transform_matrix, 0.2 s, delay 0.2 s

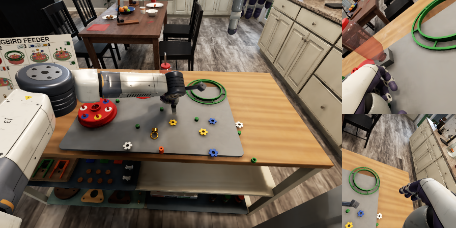R 501 -120 443, 0 0 -100, 91 -42 0, 96, tips 15 -12 123, 21 106 124, 4 106 125, -13 107 122, -28 104 102. L 650 18 42, -2 1 -100, -98 -17 2, 23, tips 17 -21 106, 17 -73 108, 6 -44 74, -10 -40 66, -21 -39 60. Base. Head 2 46. Camera 131 3 543, 69 3 -72, 4 -100 0
right matrix: 0.419 0.908 -0.001 0.501 0.908 -0.419 -0.001 -0.120 -0.001 0.000 -1.000 0.443; gripper: 0.096; thumb: 0.015 -0.012 0.123; index: 0.021 0.106 0.124; middle: 0.004 0.106 0.125; ring: -0.013 0.107 0.122; little: -0.028 0.104 0.102
left matrix: 0.174 -0.985 -0.024 0.650 -0.985 -0.174 0.011 0.018 -0.015 0.022 -1.000 0.042; gripper: 0.023; thumb: 0.017 -0.021 0.106; index: 0.017 -0.073 0.108; middle: 0.006 -0.044 0.074; ring: -0.010 -0.040 0.066; little: -0.021 -0.039 0.060
base: 0.000 0.000 0.000
head: 0.042 0.806

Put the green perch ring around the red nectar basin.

right matrix: 0.419 0.908 0.000 0.500 0.908 -0.419 -0.001 -0.120 -0.001 0.000 -1.000 0.444
left matrix: 0.174 -0.985 -0.023 0.649 -0.985 -0.174 0.011 0.018 -0.015 0.021 -1.000 0.054; thumb: 0.017 -0.020 0.106; ring: -0.010 -0.041 0.066; little: -0.021 -0.039 0.059
